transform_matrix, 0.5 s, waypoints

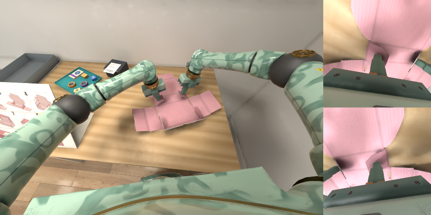R 581 -185 39, -4 21 -98, 18 -96 -21, 0. L 553 -31 38, 4 -20 -98, 17 -96 21, 0. Base. Head -6 57. Camera 166 -8 528, 55 -6 -83, -11 -99 0
right matrix: 0.983 0.182 -0.036 0.581 0.186 -0.960 0.209 -0.185 0.004 -0.212 -0.977 0.039; gripper: 0.000
left matrix: 0.984 0.175 0.038 0.553 0.179 -0.962 -0.205 -0.031 0.000 0.208 -0.978 0.038; gripper: 0.000
base: 0.000 0.000 0.000
head: -0.113 0.987

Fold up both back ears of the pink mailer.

right matrix: 0.983 0.184 -0.030 0.581 0.186 -0.963 0.196 -0.184 0.007 -0.198 -0.980 0.044
left matrix: 0.984 0.171 0.038 0.553 0.175 -0.965 -0.193 -0.031 0.004 0.196 -0.981 0.046
